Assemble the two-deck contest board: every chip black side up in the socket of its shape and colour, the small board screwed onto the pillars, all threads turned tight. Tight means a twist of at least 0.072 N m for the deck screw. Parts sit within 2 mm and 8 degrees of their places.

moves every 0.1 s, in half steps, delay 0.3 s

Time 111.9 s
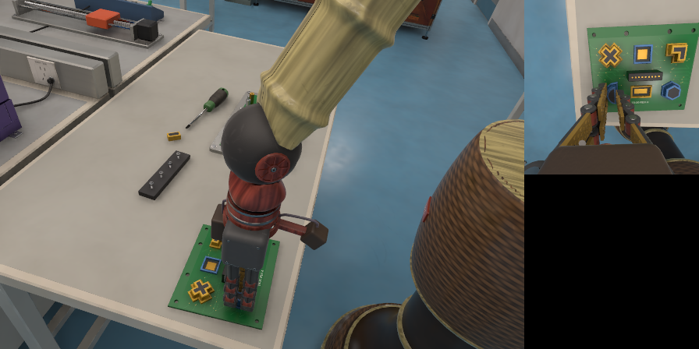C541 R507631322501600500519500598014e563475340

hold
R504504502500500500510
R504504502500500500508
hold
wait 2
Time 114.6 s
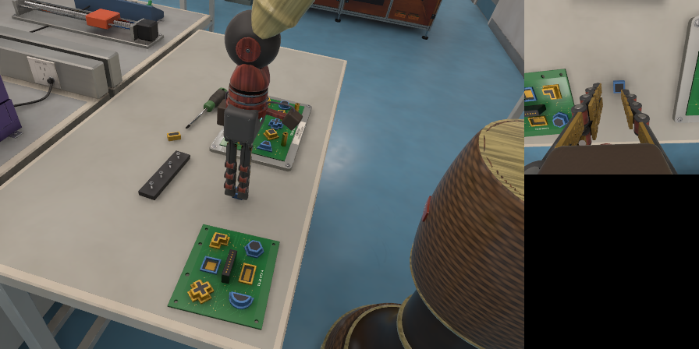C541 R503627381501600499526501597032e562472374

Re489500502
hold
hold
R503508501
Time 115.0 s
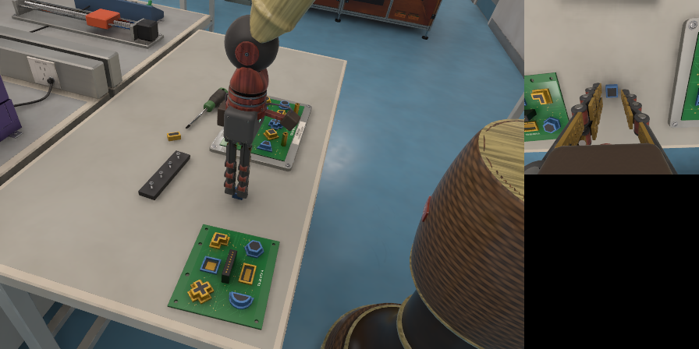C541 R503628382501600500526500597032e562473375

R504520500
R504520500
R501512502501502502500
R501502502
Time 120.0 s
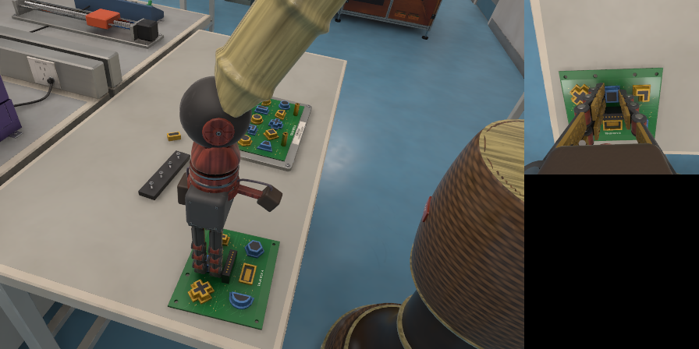C541 R494632338501600500518499598026e557479349

R470464599500526500500
R460474617500536500500
R454482626500542500500
R456488626500544500500
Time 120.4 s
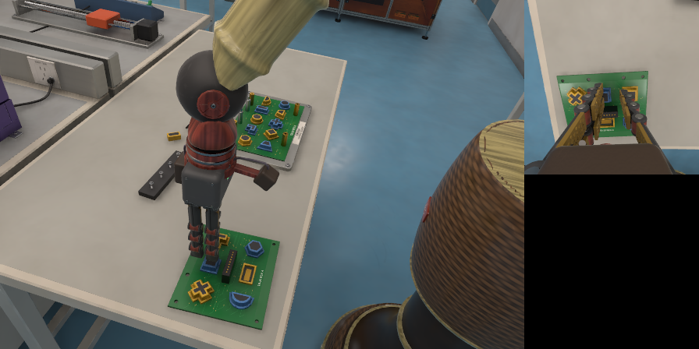C541 R490625347501600500524500597028e558475357

R458490625503544501500
R456492626503544501500
R456494626503544501500
R456498626501544502500
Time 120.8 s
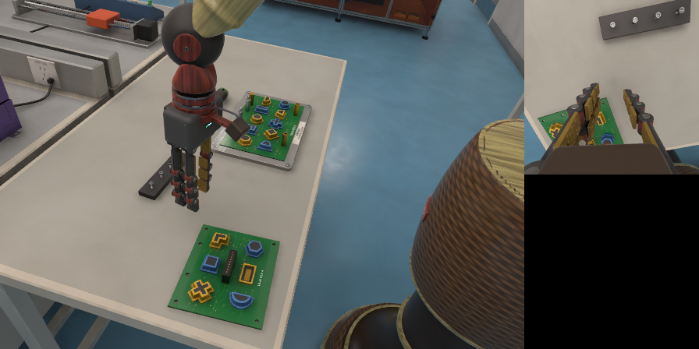C541 R481622373501600499553500585040e554478371

R456500626501544502500
R458504625501544502500
R460510622503536501500
R463516610503528501500
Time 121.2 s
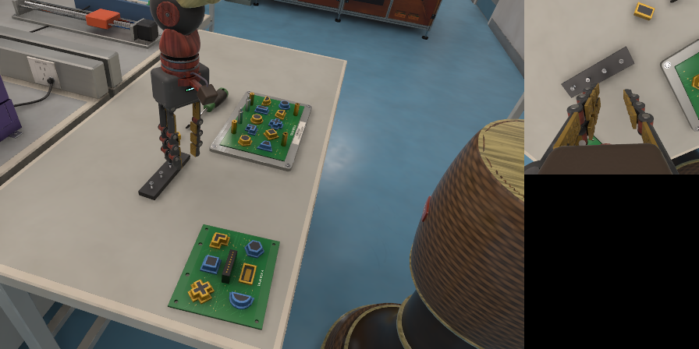C541 R471622400501600499577500564040e550486385

R474524575501516502500
R487528539501506502500
R497518511
R501504502
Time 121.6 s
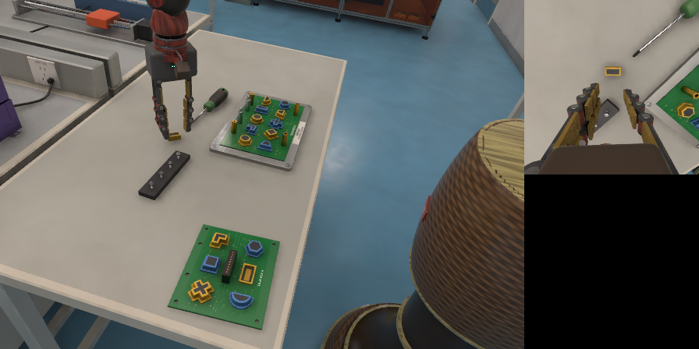C541 R462625424502600499590499543040e545499397

hold
R503496501501500502500
hold
hold
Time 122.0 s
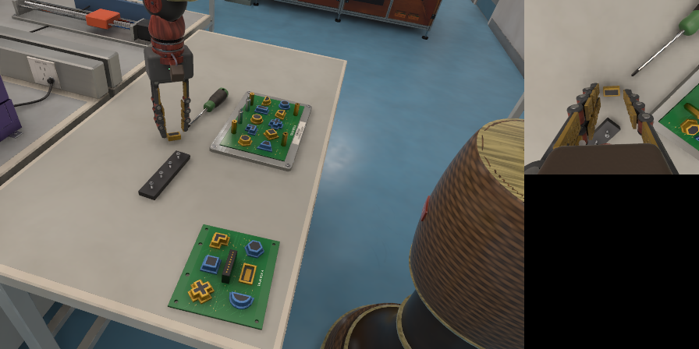C541 R461629427501600499591499542040e544502398

R503510501
R503520501
R504520500
R503510501500502500479
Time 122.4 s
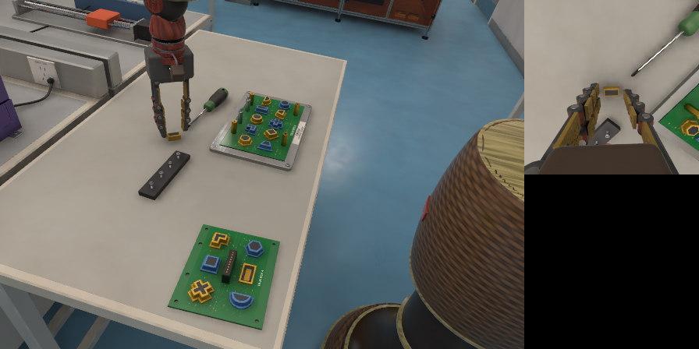C541 R461629427501600500591500542040e544502398

R503502501
hold
hold
hold
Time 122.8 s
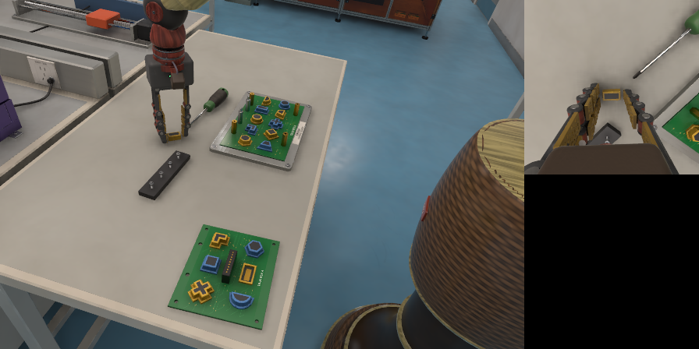C541 R461633427501600500591499541040e543504398

hold
hold
hold
R503494498
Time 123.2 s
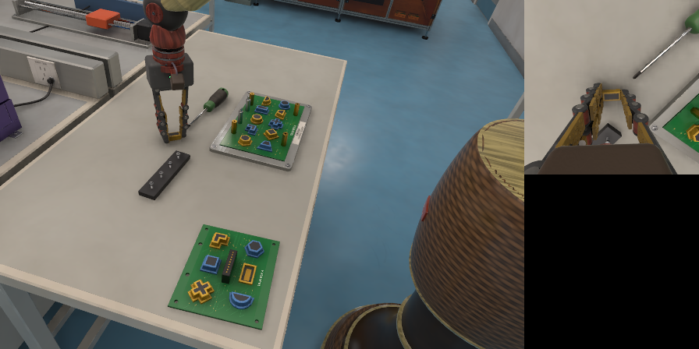C541 R461633427501600500591499541030e543504398

R506478494500498500500
R511460484500496500500
R526442455501490502500
R543440426500480500500
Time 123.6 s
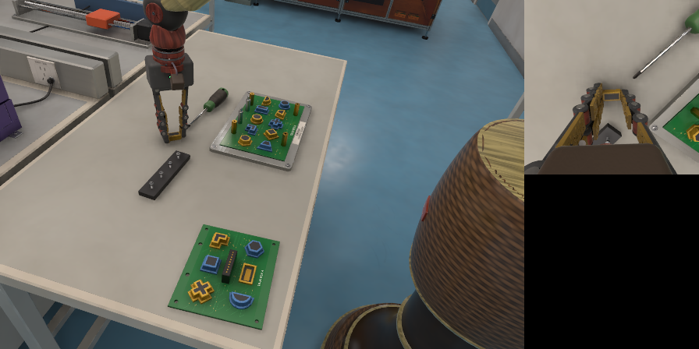C541 R461633427501600500591499541029e544503398

R553444403500472500500
R558458393499466498500
R560470389498464497500
R560476389498464497500
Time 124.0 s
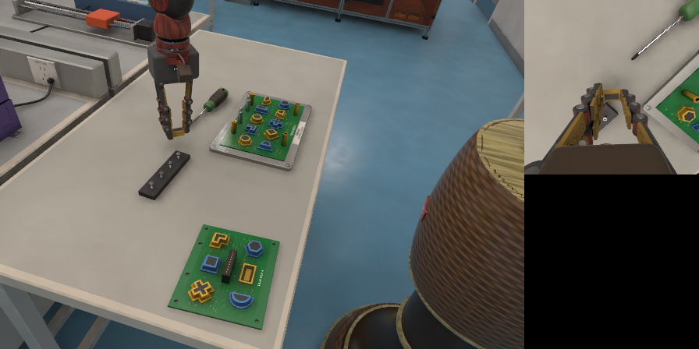C541 R467622416500600501586500551029e550487389

R560482389499464498500
R562488388499464498500
R562492388499464498500
R561496386499464498500
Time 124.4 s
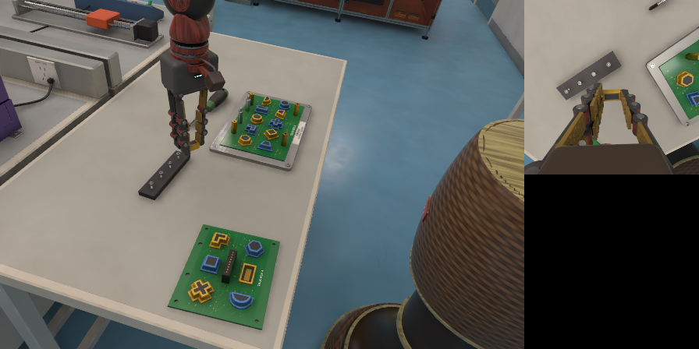C541 R479616392500600501570499571029e558475377

R561500386497464499500
R562506388497464499500
R562512388499464498500
R560520389499464498500
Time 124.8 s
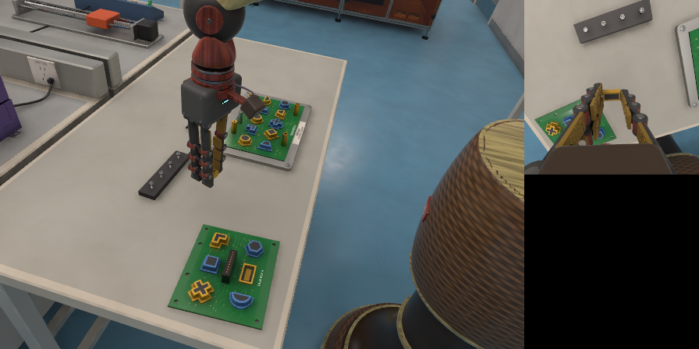C541 R492615368500600501550499587029e564468364

R556532397499472498500
R549546413497480499500
R532548445
R516542476497496499500
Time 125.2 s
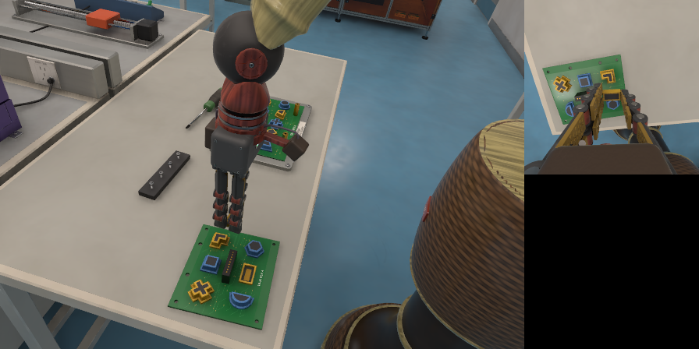C541 R502618348500600501528499596029e568466355

R504522495
hold
hold
hold
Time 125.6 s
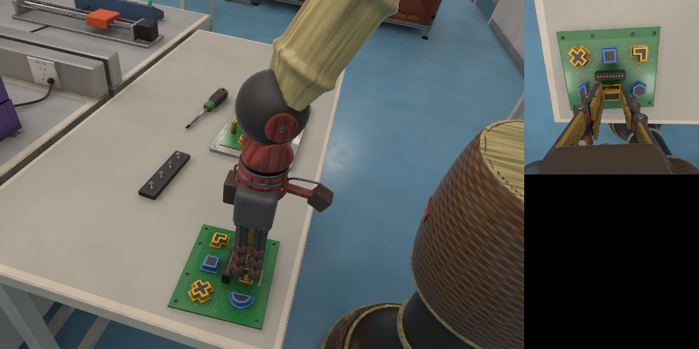C541 R509629335501600501519499598029e565471347

R503498501
hold
hold
R503498501
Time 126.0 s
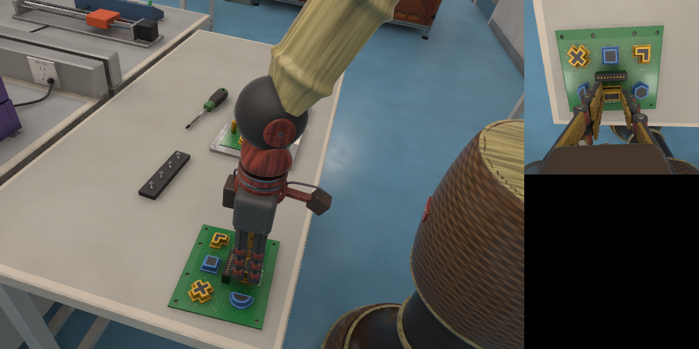C541 R509629335501600500519500598029e565471347

hold
hold
hold
R504502502
R504508502500502500500
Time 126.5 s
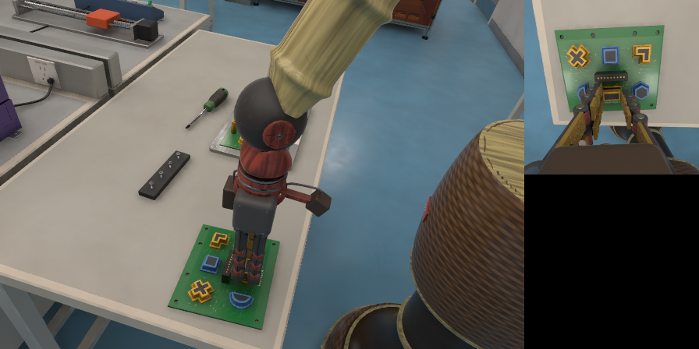C541 R509629335501600500519500598029e565471347

R503514501
R501514502
R503508501
hold
R503504501
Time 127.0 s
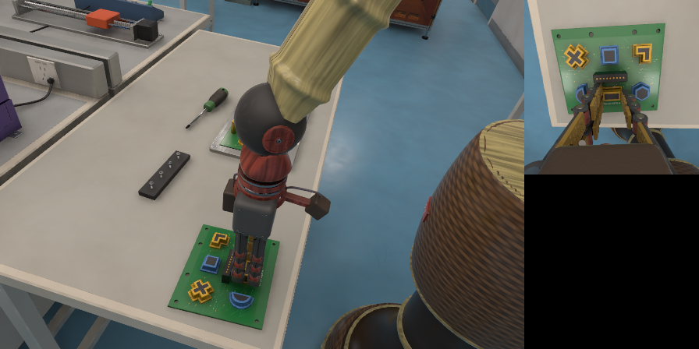C541 R509632335501600500520499598029e563473347

hold
R503504501500500500510
R503504501500500500508
hold
hold
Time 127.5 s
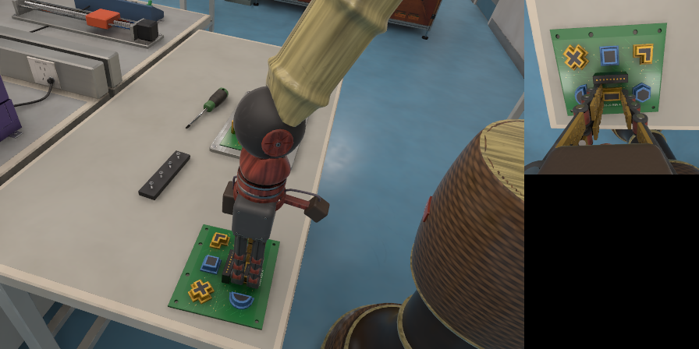C541 R509632335501600500520499598029e563474347

hold
hold
hold
hold
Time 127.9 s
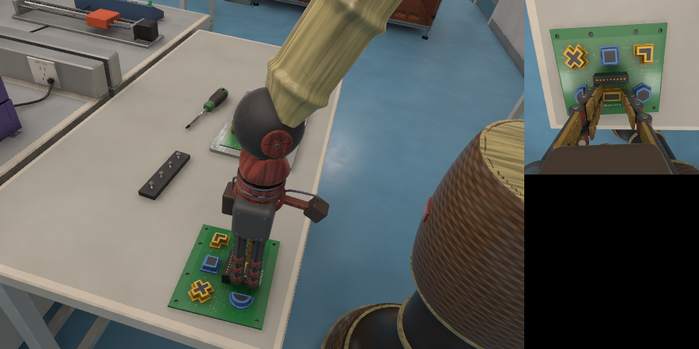C541 R509632335501600500520499598036e563474347

R504486502
R504472502500502500490
R501460502498516501486
R501460502500534500500
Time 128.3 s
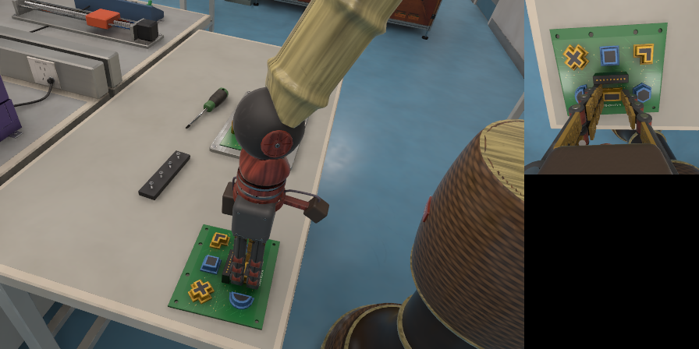C541 R509632335501600500520499598037e564473347

R497468502500552500500
R491478501500566500500
R489486502500572500500
R488488503500574500500
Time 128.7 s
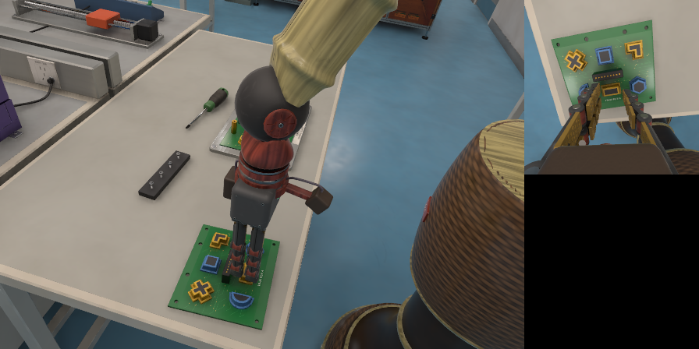C541 R509625335501600500542500591037e567469348

R489490505500574500500
R487492506500574500500
R486496504501574502500
R485498502501574502500
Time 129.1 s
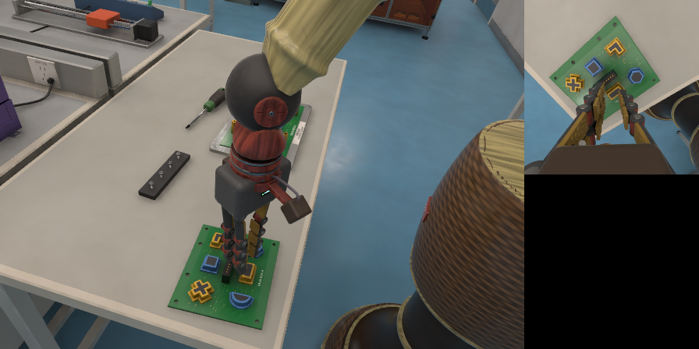C541 R506623335501600500582499557023e567468348

R489502502500570500500
R490506504498564501500
R495508503498548501500
R498506501501532502500
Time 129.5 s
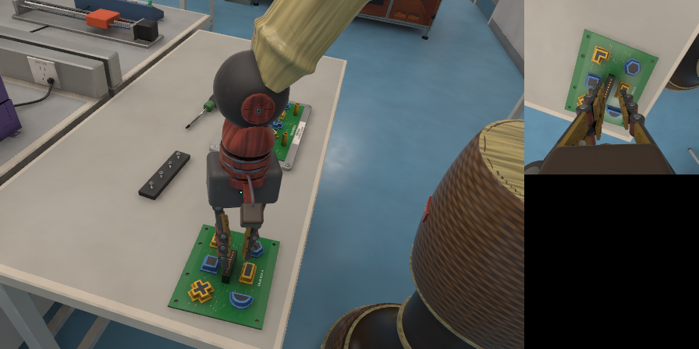C541 R503623336501600500600499507023e565470349

R500504500501516502500
hold
hold
hold
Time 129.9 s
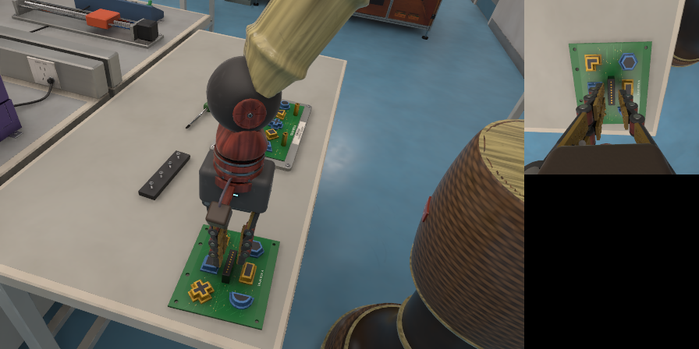C541 R501625336501600500598499480023e564472348

hold
hold
R506494501
hold
R503494501
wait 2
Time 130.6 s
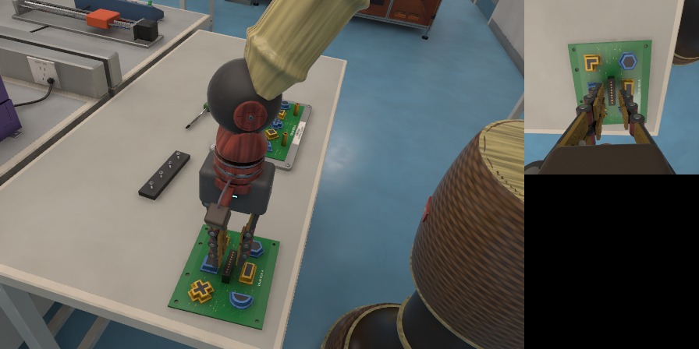C541 R502625336500600500598500481023e564471349

R503510501
R503520501499500498500
R503522501
R501512502
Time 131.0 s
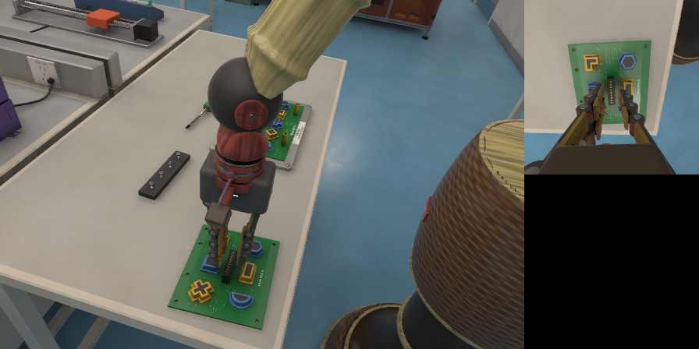C541 R501625336500600500598500481023e563472348

R503504501
hold
hold
R501496502500500500477
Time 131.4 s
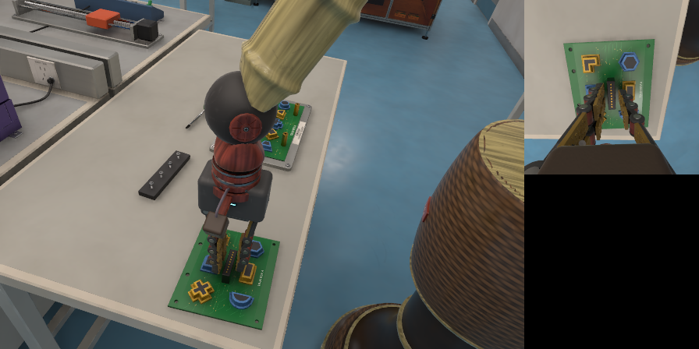C541 R501630336502600500598498481023e561475348

hold
hold
hold
hold
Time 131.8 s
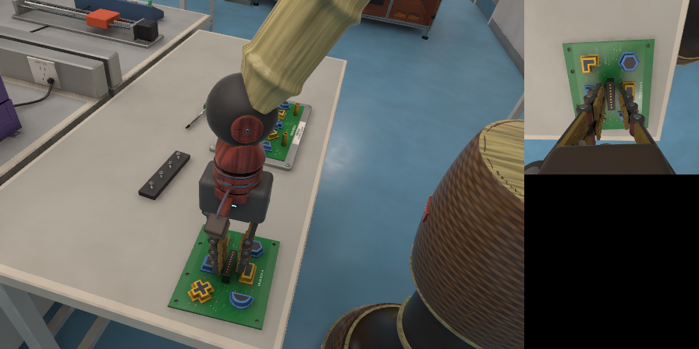C541 R501630336502600500598498481023e561475348

hold
hold
hold
R503494501
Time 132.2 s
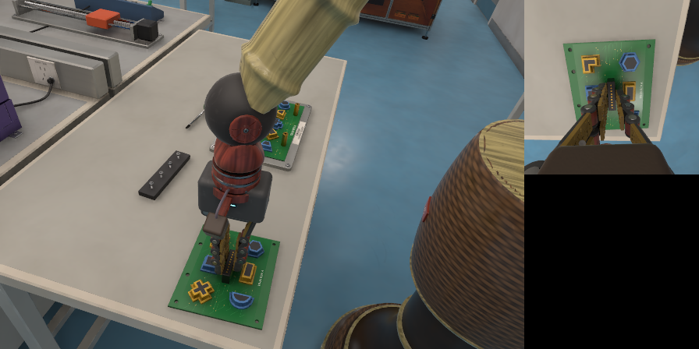C541 R501630336502600500598498481013e561475348

R504480502
R505464511
R507448538
R511442566
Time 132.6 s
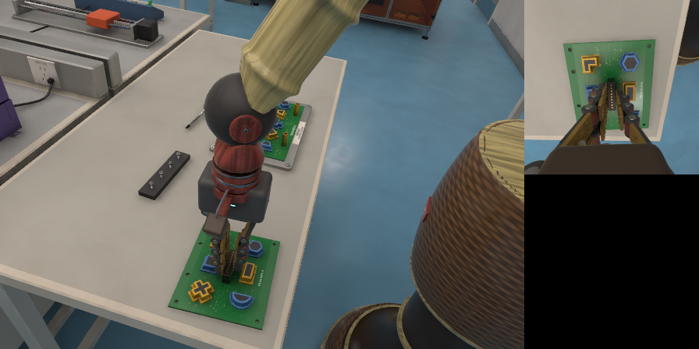C541 R502630336502600500598498481012e562474348

R514448590
R516458601500502500500
R516468605
R514474605503502501500
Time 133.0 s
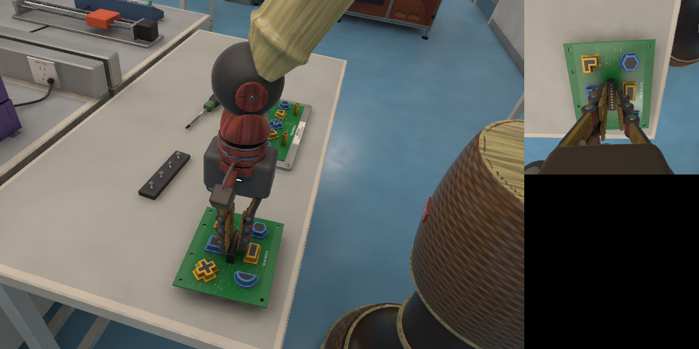C541 R503620346501600499598499481012e567466356

R515478606503502501500
R517480607
R517482607502502499500
R516482608
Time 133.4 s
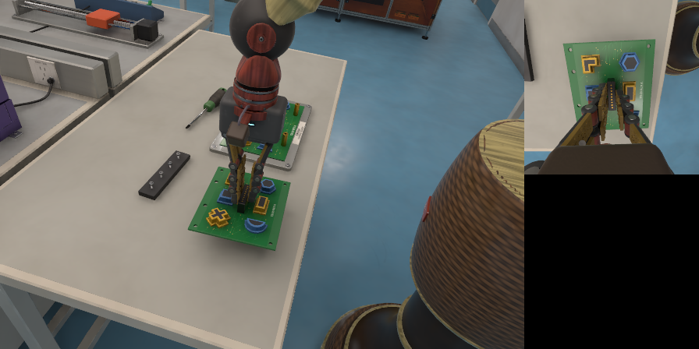C541 R505615365501600499598499479012e571463365

R516484608503502501500
R516486608503504501500
R516488608
R516490608
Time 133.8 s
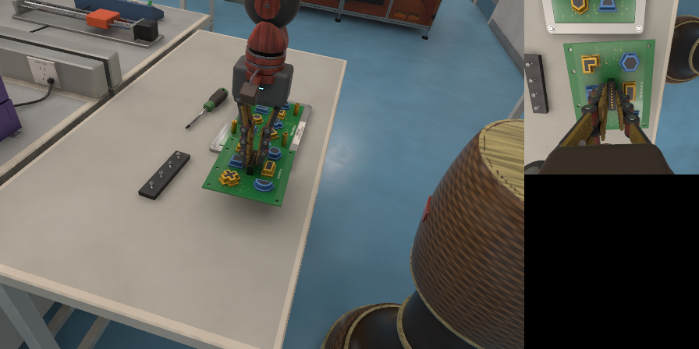C541 R509612390501600499598499478012e575461379

R517494610500502500500
R517494610
R517496610503502501500
R516498608503502501500
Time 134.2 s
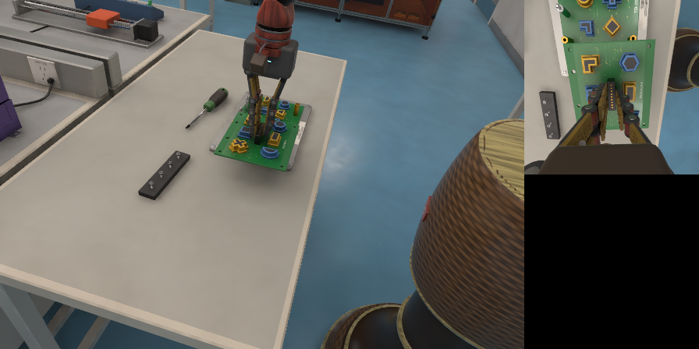C541 R512610412501600499597499476012e577462390

R515502604
R514506598
R512510572503502501500
R509512544
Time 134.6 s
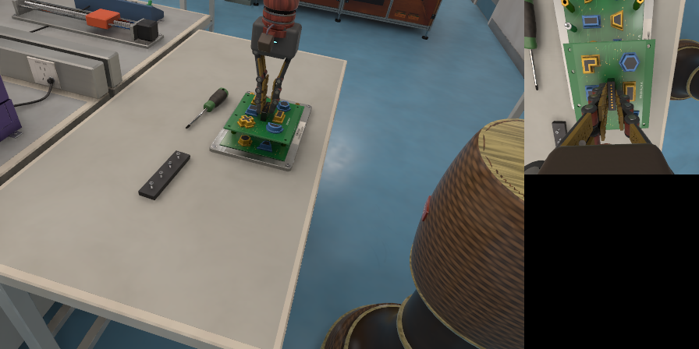C541 R515611435501600499597499475012e578465401

R504506518
hold
hold
hold
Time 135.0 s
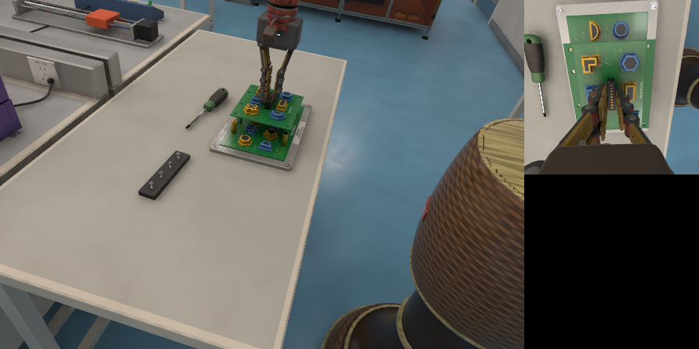C541 R517613449501600499597499474012e577468407

hold
hold
R501496497
R501496497
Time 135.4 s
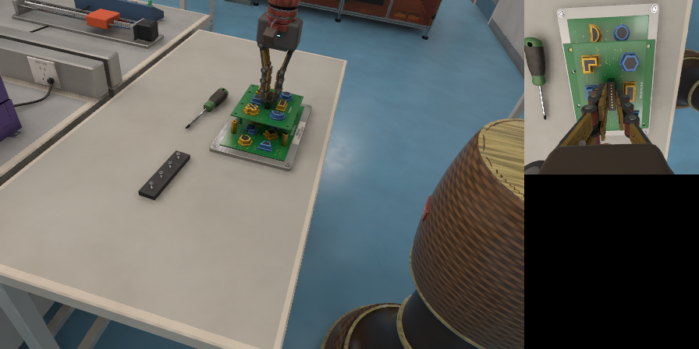C541 R517614449501600500597499474012e577468407

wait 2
R502498499
R501500497499500498500
R501502497
R500504500
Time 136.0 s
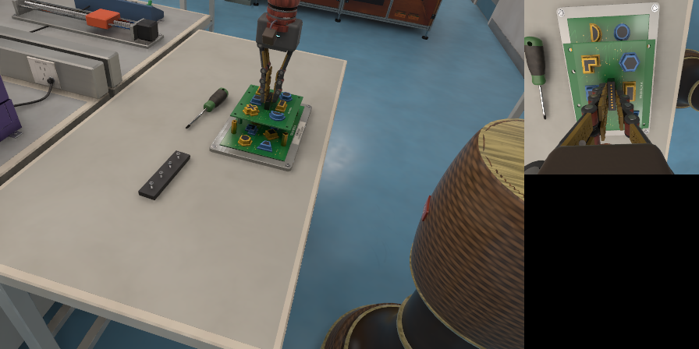C541 R517614449501600500597499474012e577469407

R503506501
R503508501
R502508499
R502506499
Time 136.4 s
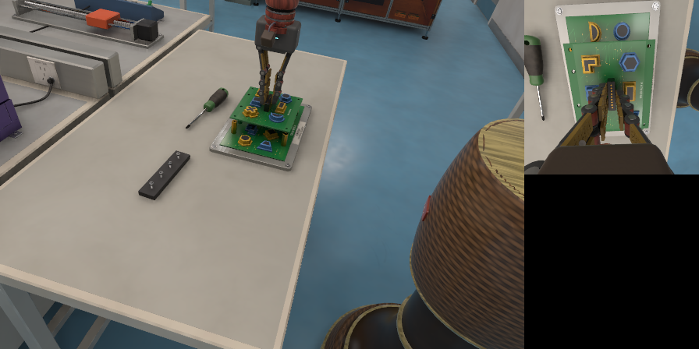C541 R516616449502600499596498474012e576470408

R502502499
hold
hold
R503498498500498500510
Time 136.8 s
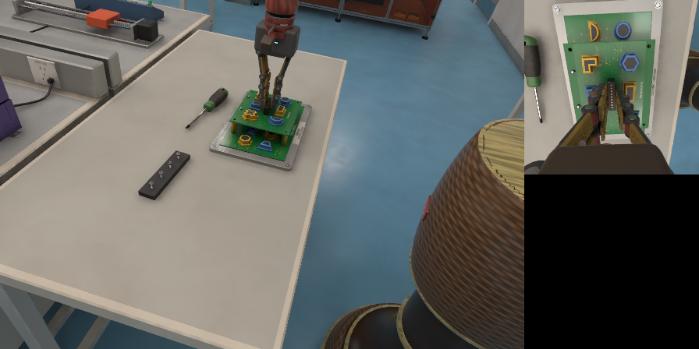C541 R516618449501600499597498474012e575471408

R503498498500498500508
hold
hold
hold
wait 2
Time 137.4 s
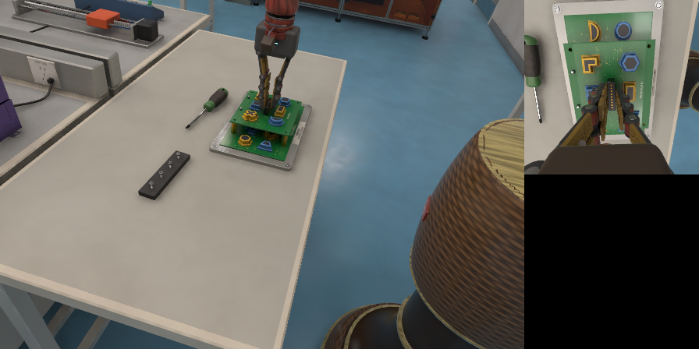C541 R517618448501600499597498474015e575471408

hold
R502484499
R498472497500500500496
R478464481500492500500
R458466460500480500500
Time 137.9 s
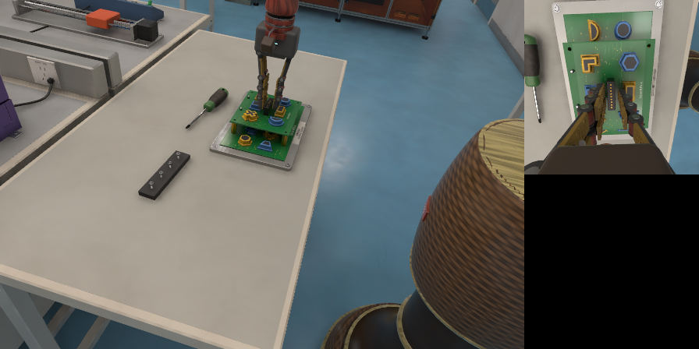C541 R517617448502600499597498475021e575471408

R437476440500458500500
R424488427500440500500
R419498423498432501500
R420504425499430503500
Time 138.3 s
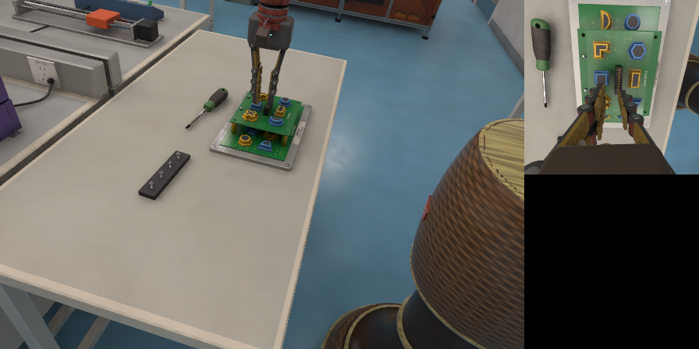C541 R508611441502600500600498490020e573469403

R421508427499430503500
R423512426498430501500
R424518427498430501500
R426526431499432503500
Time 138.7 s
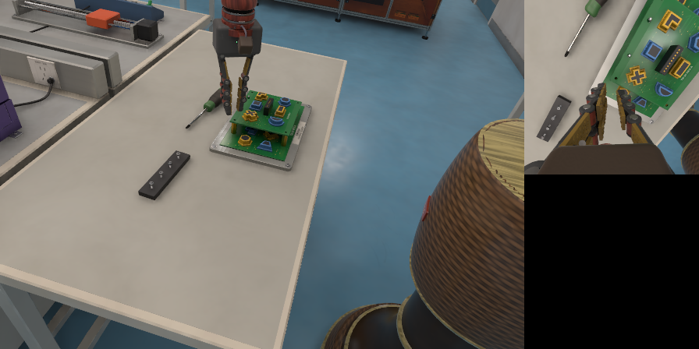C541 R491612425502600500592498540017e564474395

R429536436498438504500
R439544444498448504500
R463546464499466503500
R482536483499484503500
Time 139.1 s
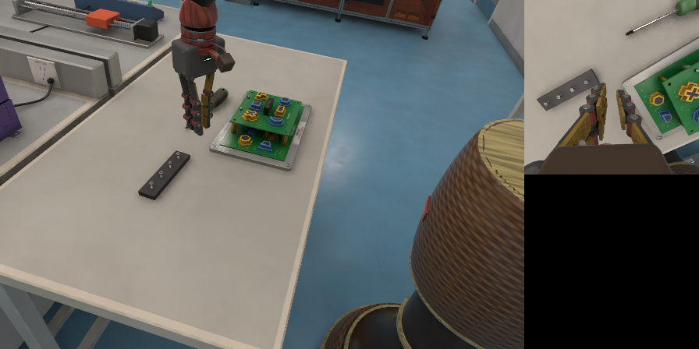C541 R474618410502600500562499579017e553483388

R498518497
Re485512502
R504496502
hold
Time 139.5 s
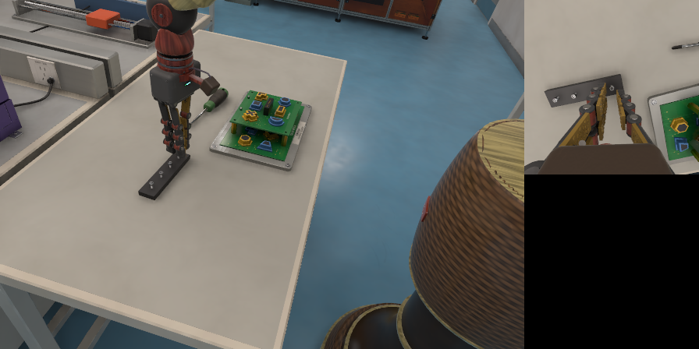C541 R469627405501600500548499588017e548490386

hold
hold
hold
R504496502
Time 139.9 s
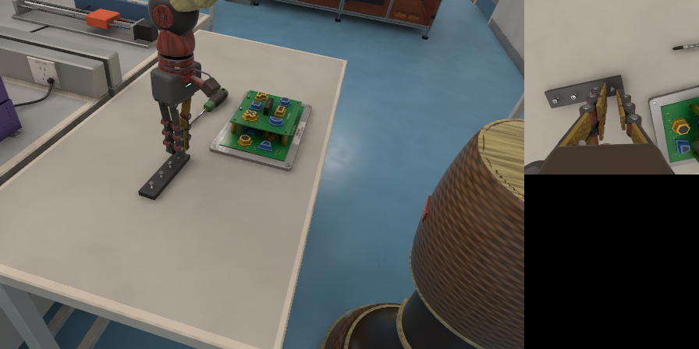C541 R469627405500600500548500588017e548490386

hold
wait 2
R504506500
R506514501
R506514501
